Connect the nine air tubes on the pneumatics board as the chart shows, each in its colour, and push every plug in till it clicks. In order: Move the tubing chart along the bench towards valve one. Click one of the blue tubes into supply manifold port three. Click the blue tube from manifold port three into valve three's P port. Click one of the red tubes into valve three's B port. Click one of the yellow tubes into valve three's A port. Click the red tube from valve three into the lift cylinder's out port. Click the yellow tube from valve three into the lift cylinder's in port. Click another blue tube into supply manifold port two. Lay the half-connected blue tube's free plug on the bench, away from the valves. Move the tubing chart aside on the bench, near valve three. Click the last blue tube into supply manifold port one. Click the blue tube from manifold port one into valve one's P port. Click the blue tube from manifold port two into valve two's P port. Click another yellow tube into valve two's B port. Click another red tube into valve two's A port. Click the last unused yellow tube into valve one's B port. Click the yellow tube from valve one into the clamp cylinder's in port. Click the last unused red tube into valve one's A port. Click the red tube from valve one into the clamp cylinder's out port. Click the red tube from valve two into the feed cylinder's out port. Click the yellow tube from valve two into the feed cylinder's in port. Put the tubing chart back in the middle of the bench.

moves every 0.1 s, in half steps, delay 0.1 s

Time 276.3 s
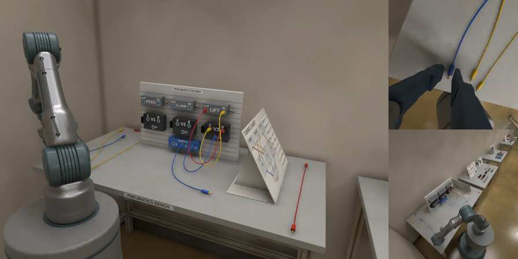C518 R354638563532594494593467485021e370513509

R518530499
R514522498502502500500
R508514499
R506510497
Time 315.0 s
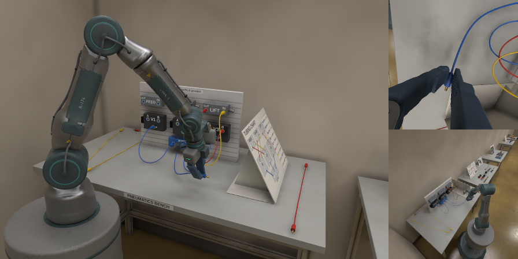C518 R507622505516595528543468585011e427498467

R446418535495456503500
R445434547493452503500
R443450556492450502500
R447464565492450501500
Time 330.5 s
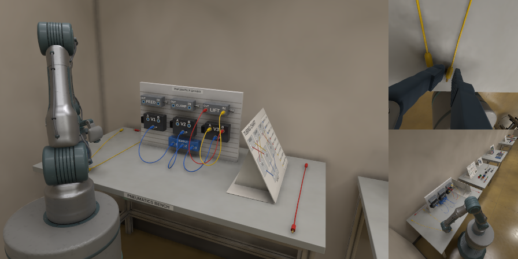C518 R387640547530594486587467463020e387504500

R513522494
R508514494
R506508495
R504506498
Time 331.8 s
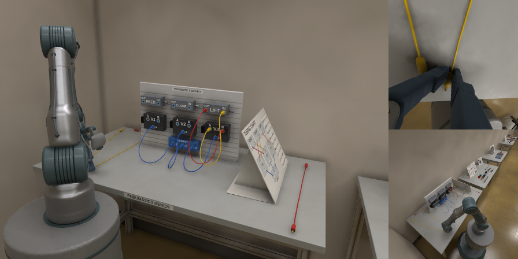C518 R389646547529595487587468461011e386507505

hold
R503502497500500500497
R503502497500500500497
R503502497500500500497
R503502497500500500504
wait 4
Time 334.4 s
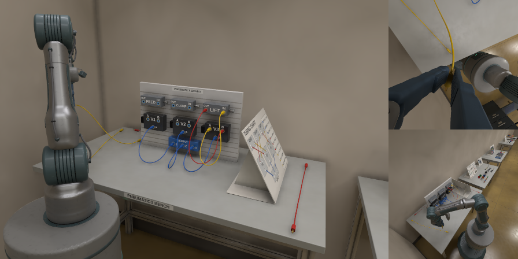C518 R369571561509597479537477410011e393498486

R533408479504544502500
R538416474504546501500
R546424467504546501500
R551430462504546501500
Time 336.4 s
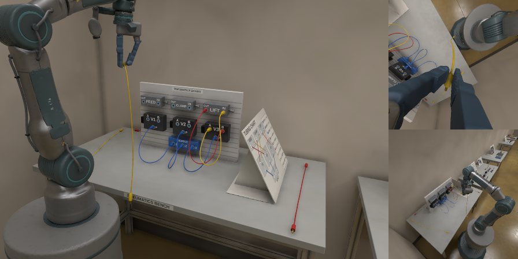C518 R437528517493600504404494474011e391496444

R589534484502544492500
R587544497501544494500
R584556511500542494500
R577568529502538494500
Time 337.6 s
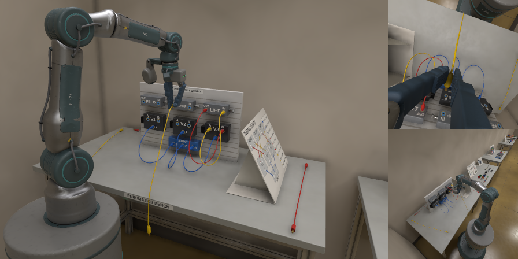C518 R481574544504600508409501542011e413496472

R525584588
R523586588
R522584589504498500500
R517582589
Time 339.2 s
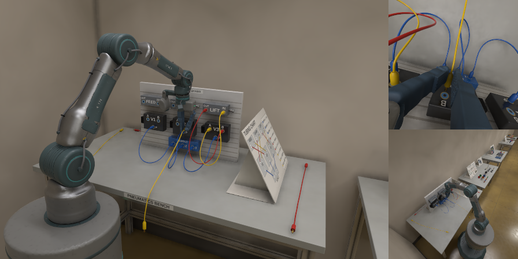C518 R491608581504599510409500541011e435511504

hold
hold
hold
R497498499
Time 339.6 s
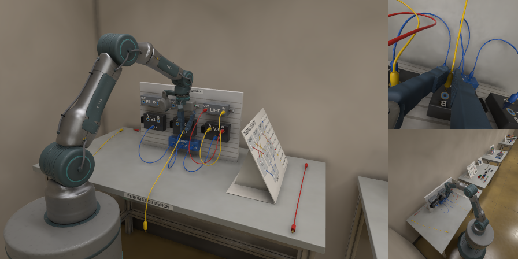C518 R491608581504599510409500541011e435511504

R496498500
hold
R497496499
hold
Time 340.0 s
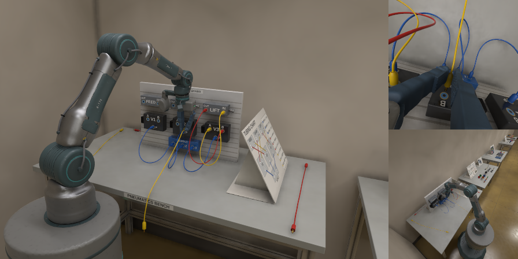C518 R491608581504599510409500541011e435511504

hold
hold
hold
R501498506
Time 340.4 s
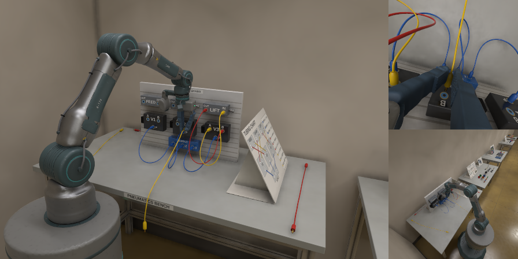C518 R491608581504599510409500541011e435511504

R504498514501502497500
R504498514
R502498510
R503498507
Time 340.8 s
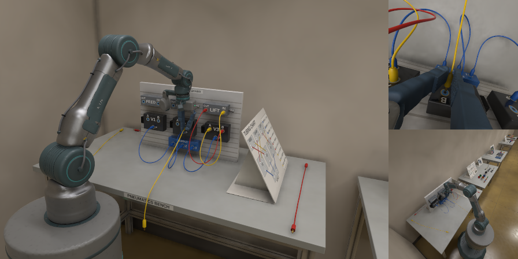C518 R492608584505599510409501542011e435512505

R503496505
R503496505
R500498504
hold
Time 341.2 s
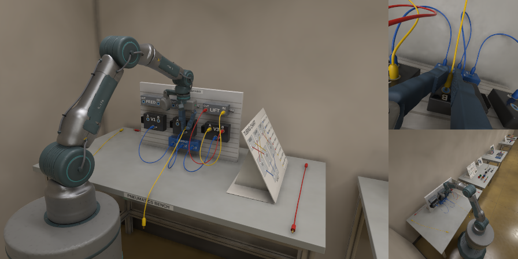C518 R493608585505599510409501542011e436513507

R500498500
hold
hold
R502496504504500498500
R503494505507500497500
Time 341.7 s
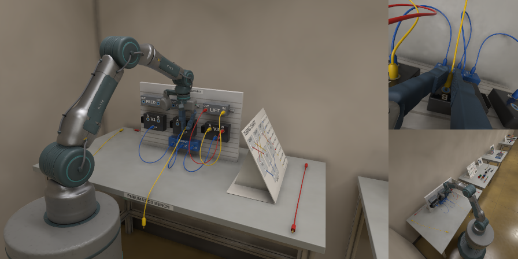C518 R493608586505599510409501542011e436513507

R503492507509500496500
R504490509509500496500
R504490509507500497500
R503492507
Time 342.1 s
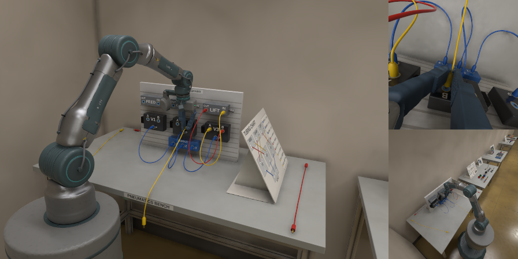C518 R493607587507599515409500542011e435512506

hold
hold
hold
R499498498500500500500
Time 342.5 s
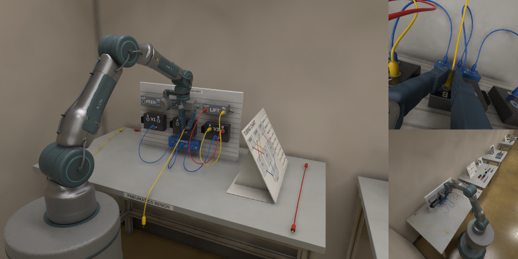C518 R493607587507599515409500542011e435512506

hold
hold
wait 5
R499498498500500500510
R499498498500500500507
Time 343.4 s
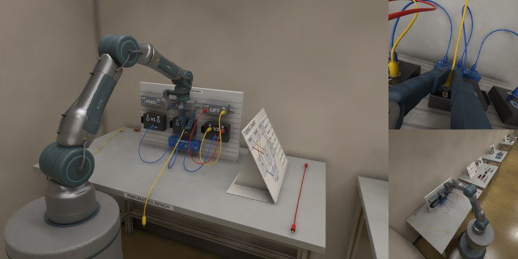C518 R493607587507599515409500542012e435512505

hold
hold
R499498498504500498500
R499506503516500492500
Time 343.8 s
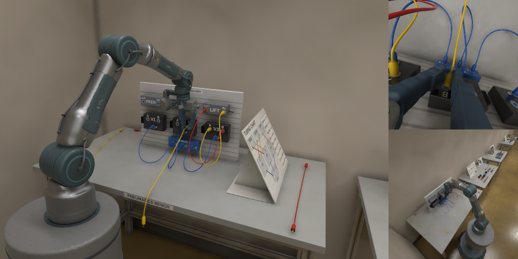C518 R493608587507598516409500541018e435512505

R500514504525500488500
R498514501524500489500
R499510498518500492500
R499506498511500495500
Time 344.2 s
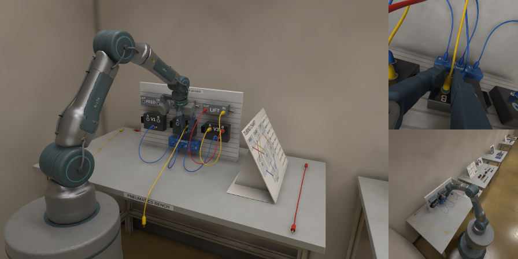C518 R493611588514594530409500541018e433509501

hold
hold
R497498499500500500482
hold
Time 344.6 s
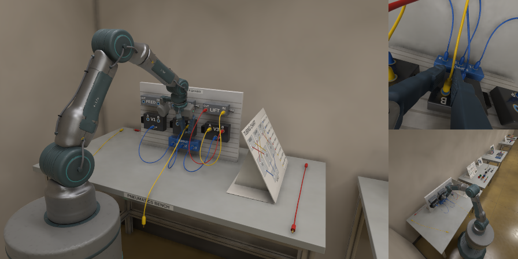C518 R493611588515593533409500541018e432508499

hold
hold
hold
R499496498493500503500
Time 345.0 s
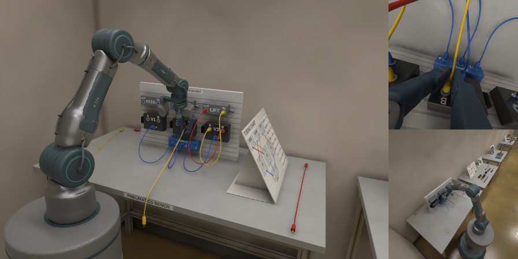C518 R493611588515593533409500542010e432508499

R498492496482500508500
R500492500481500507500
R503494507
R506496513
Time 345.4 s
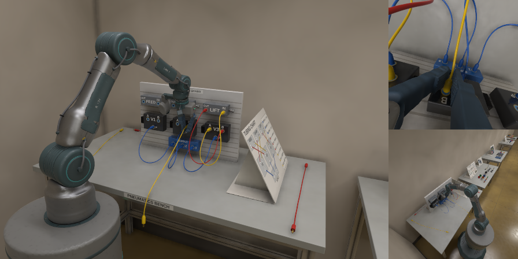C518 R493611587511597522409501542010e434511503

R507496515
R506496517
R506496517
R507494515
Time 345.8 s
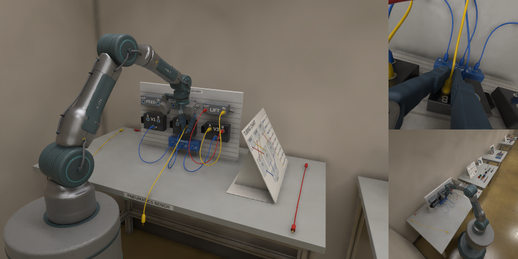C518 R494611588511597522409501542010e435512505

R508492516502498499500
hold
R507492515
R504490509
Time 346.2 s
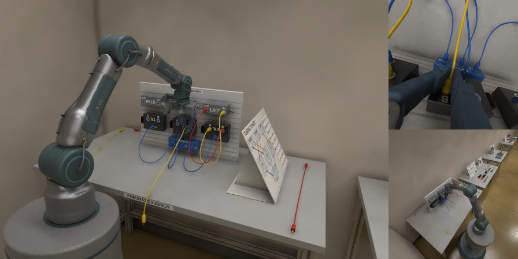C518 R494611589510597522409500542009e436512505

R502490504
R501490502
hold
hold
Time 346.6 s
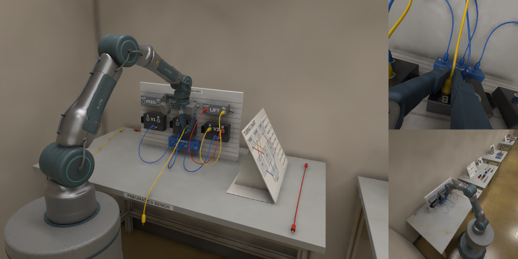C518 R494611589510597522409500542009e435512505

R500490500
R499490498
hold
R497490497502500499511
hold
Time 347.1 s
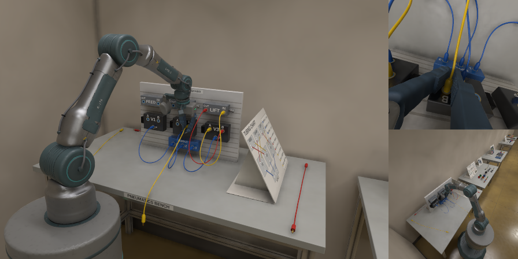C518 R494611589510597522409500541009e435512505

hold
hold
R499496498
R497476493
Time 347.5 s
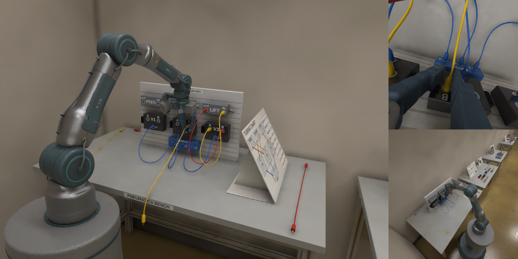C518 R494610589511597523409500541020e435511504

R492450484
R488428468500510500500
R487420453499520503500
R496422437498530505500
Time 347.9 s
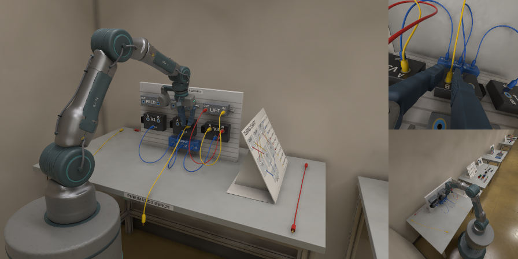C518 R492599584512597522411500546020e431508499

R506432424499538507500
R512444416498544508500
R520454411498546507500
R526464411498548507500
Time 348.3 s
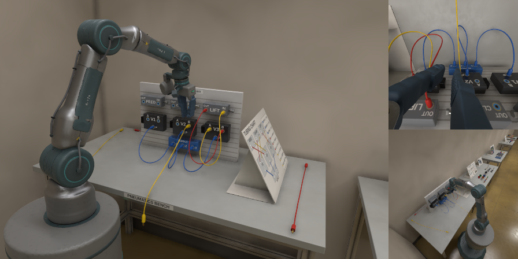C518 R494585567513597519429496570020e426502487

R528474412500548508500
R532480414501548508500
R534486413500548507500
R536492413501548507500
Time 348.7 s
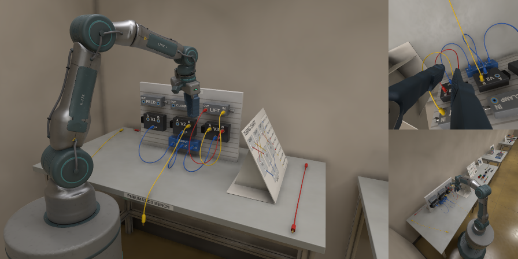C518 R502580546513598515463491592020e423498477

R538494416502548507500
R539500417502548507500
R541502418503548505500
R543504419504548504500
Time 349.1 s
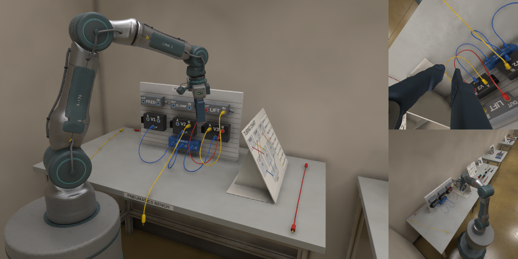C518 R510580530512598513495487599020e423498473

R543508421504548504500
R544512423504548504500
R546514423504548501500
R547516425504550499500
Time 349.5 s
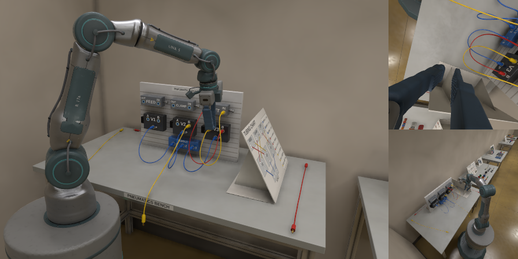C518 R521583511514598513535483592020e427498469

R546520427504550500500
R548522427506548499500
R550524427505548497500
R551528429503548498500
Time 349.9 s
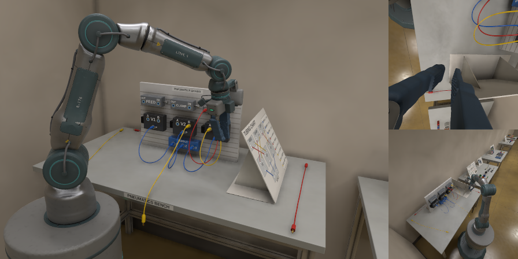C518 R532588495518598512567479572020e432500467

R552530430503546497500
R555532431504546495500
R555534431504548495500
R556540433503546495500
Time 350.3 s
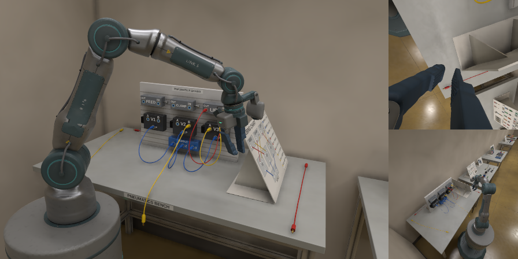C518 R545596480523597508587476542020e441503464

R559544437503546495500
R562546438500546494500
R562552440500544494500
R563556444501542494500
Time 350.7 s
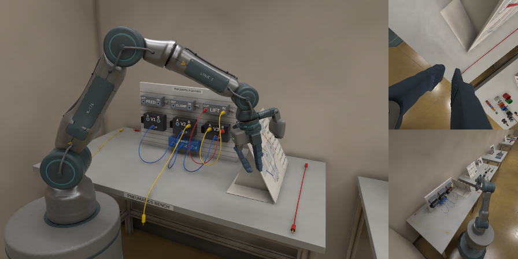C518 R558607466527596501596473510020e453509462

R565560446501542494500
R567566451500540494500
R567570457500538494500
R562568465499532494500
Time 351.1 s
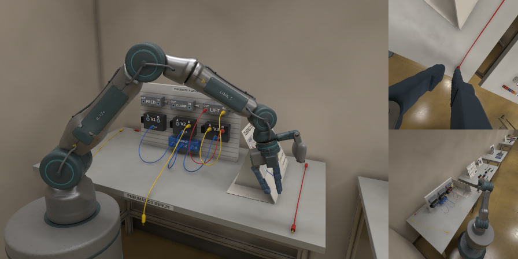C518 R573621455529596493593470480020e469520459

R552562476499524494500
R537552485499514496500
R523540493499506496500
R509522497
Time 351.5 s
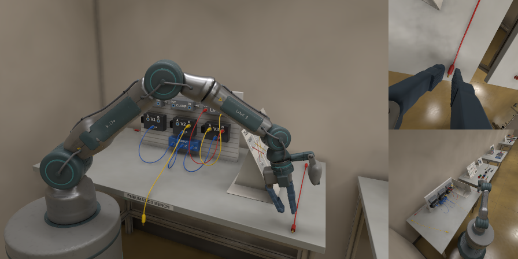C518 R582634451529595489589469468020e478530459

R500504500499500498500
hold
hold
hold
R501508497500504500500
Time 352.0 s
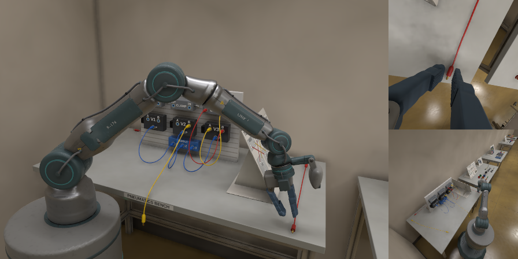C518 R583634451530595489589468468020e479530459

R507518495502506499500
R511528494502508499500
R512532491499510498500
R510530492499510498500
